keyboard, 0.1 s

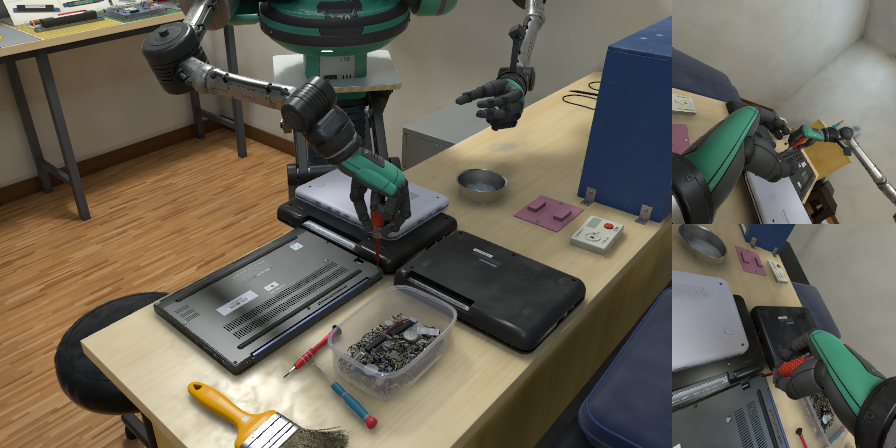R 54 483 805, -3 100 -3, 100 3 -5, 9, tips 16 33 124, 24 57 125, 6 58 124, -10 43 56, -22 41 51. L 239 377 1041, -89 2 -46, -46 3 89, 42, tips 15 -18 124, 23 -75 126, 6 -75 125, -10 -40 66, -21 -39 60. Base. Camera 584, -1 51 86, 100 2 0

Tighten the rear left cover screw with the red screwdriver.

R> q5 x9
